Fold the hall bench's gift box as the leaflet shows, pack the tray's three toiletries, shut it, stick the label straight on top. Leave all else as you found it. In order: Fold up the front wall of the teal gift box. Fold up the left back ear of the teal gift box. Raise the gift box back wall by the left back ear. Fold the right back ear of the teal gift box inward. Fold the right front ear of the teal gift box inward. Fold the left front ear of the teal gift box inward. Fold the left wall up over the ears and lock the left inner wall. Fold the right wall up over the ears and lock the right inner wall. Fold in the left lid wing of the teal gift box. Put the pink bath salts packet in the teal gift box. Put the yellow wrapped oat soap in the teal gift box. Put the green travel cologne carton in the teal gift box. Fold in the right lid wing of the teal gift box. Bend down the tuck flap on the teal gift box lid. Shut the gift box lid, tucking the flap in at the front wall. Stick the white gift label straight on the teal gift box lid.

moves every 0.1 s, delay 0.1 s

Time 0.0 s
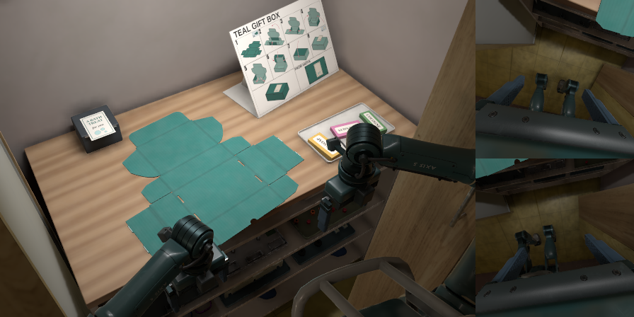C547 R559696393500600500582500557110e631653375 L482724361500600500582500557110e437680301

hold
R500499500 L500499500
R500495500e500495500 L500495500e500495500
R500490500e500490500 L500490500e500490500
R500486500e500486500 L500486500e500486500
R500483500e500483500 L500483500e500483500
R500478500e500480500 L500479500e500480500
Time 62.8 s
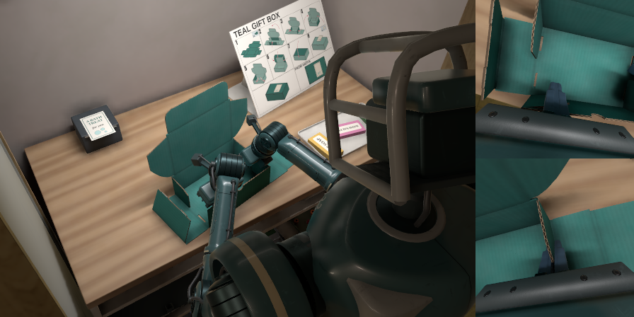C547 R507747479468587537576501565003e580705408 L484738435479594528576497565000e489711350

L456476494
L465466487
L464470483
L457482481499500499500e473494489
L452492480498500499500
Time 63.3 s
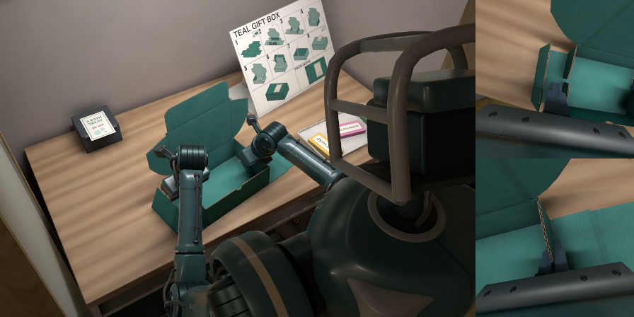C547 R507747479468587537577500564003e579705408 L462724429479594528576497565000e478708348

L453497480498500499500
L471500488
L490501497
hold
hold
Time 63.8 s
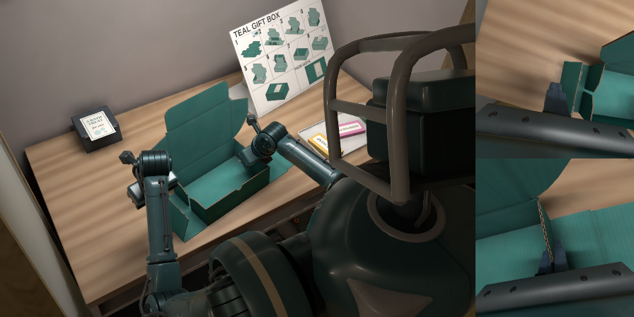C547 R507747479468587537577500564003e580705408 L446722422481594526576498565000e468706343

hold
hold
hold
L500501501
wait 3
L503502503505499495540
L506503506510499490540
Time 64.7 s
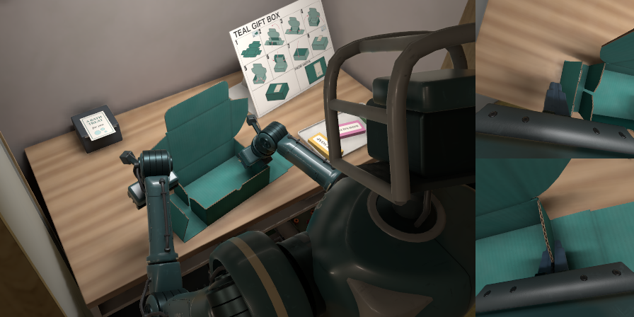C547 R507747479468587537577500564003e580705408 L447723422481594527576496565000e468706342

L508503507512499488540
L509502507512499488540
L509503507512499488540
L508503507512500488540
L508502507512500488540
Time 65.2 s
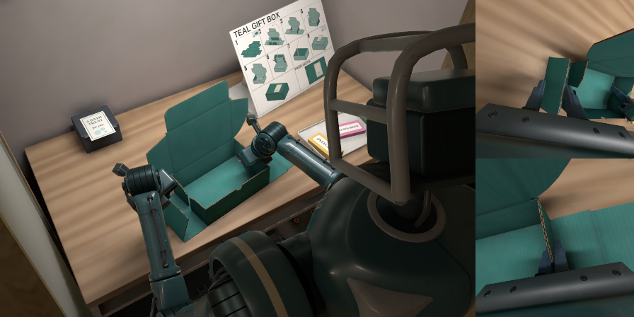C547 R507747479468587537577500564003e580705408 L451723424501588548570466562041e474711338

L508501507512499488540
L508501506512499488540
R503514499499501500500 L508501506512499488540
R502514499498501501500 L508501506512499488538
R502514499497501502500 L507502506511499489500
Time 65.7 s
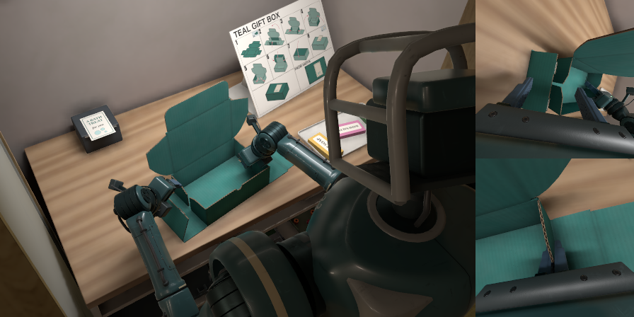C547 R507747479468587537577501564003e580705408 L456723427518572567559437551086e481715333

R502514499497501503500 L504509505507500493500
R502514499497501503500 L502516503
L502520502
R502514499498501501500 L502519503
L501519503
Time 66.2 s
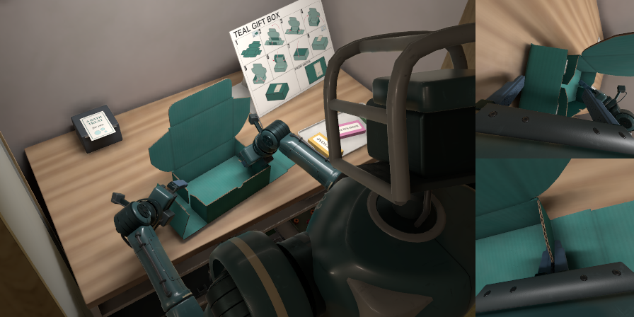C547 R507747479465587535576505564003e580705408 L458729428524564573553428545110e486717330

L501518502
L500512502
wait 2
L500501501
hold
L502502504
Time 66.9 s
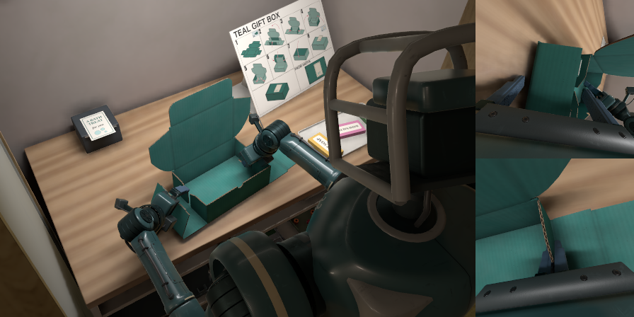C547 R507747479465587534577506564003e580705408 L458735429524564573553429545110e487717330

L505502506
L507501507
L506501507
L504499505
L502497503
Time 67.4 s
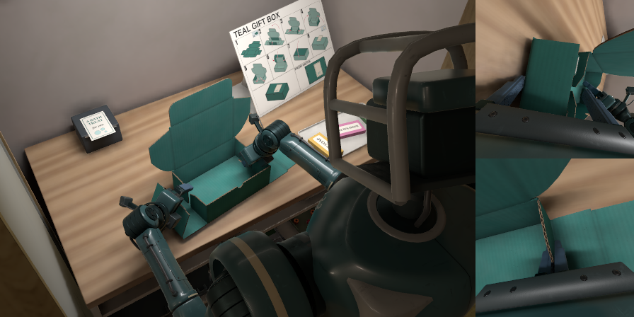C547 R507747479465587534577506564003e580705408 L461735431523564573553429546110e488717331

R502514499500501499500 L504492504499500500500
L505489506499500501500
R502514499501501498500 L507487509499500502500
R502514498501501498500 L508488511499499502500
R501514498501500498500 L509489512499499503500
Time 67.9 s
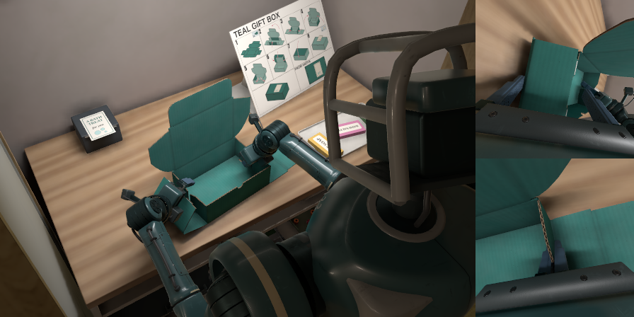C547 R507747479466587536577504564003e580705408 L462731433521566572555431548110e488717333

R501514498501500498500 L509491512499499504500
L510492514498499504500
L509493514498500504500
L510494514498500504500
L509495513498499504500
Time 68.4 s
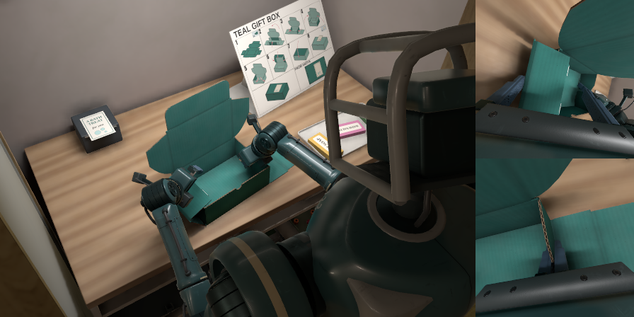C547 R507747480469587538577500563003e579705408 L466726438514571570559438551110e489716338

L506498509
L502500505
hold
hold
L495503504501501500487
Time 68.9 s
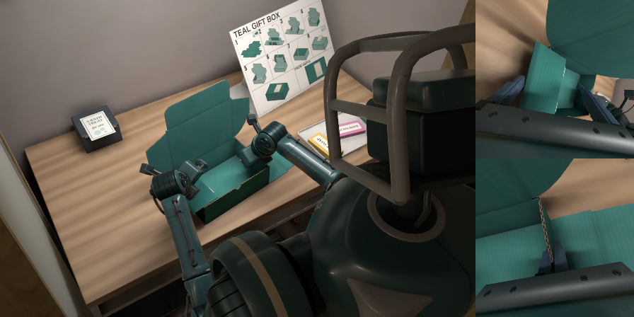C547 R507747480469587538577500563003e579705408 L469724441510573568561441553110e490715341

L490505506501502501474
L491506504500502502500
L496505502499501503470
L498505501498500504500
L499505501498499505475
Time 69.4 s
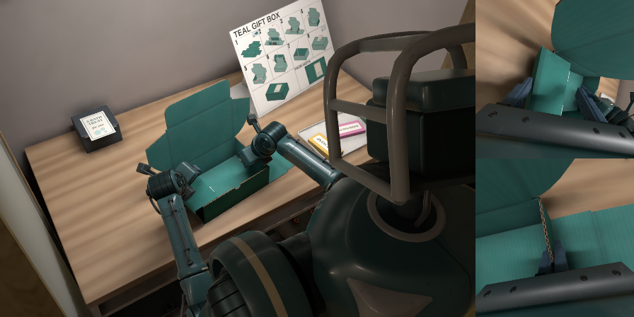C547 R507747480469587538578500563003e579705408 L466726442509574567564444553078e488714342

L499505501498499506500
L500505502497499508491
L503507506494499510500
L506508510492499512500
L506509509492500512500
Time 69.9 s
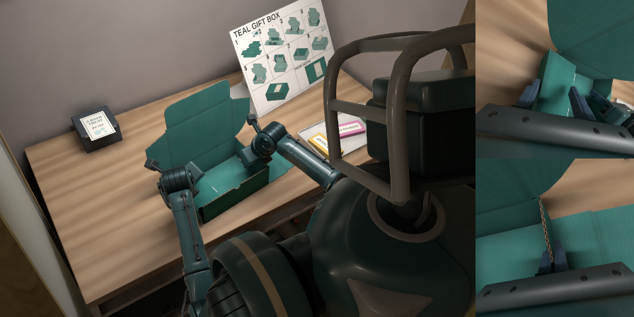C547 R507747480469587538578500563003e579705408 L466728443496579561570459558056e488714343

L506511506491500511497
L505514505490500511500
L505517504490501510500
L504521503490501508500
L502525501490501506500
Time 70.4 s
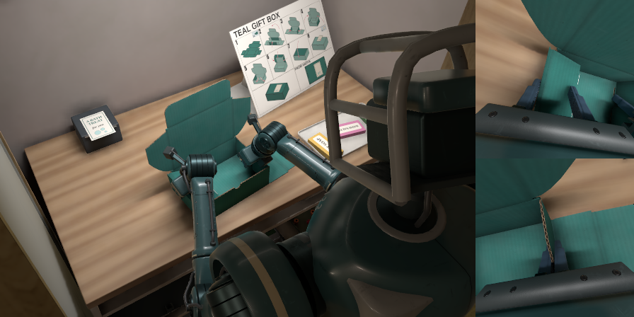C547 R507747480469587538578500563003e579705408 L467733444476585546576487564053e488711349

L503529498489501501500
L502531495487500497500
L499525494490500496500
L497513495495500497460
L495506495498500498460
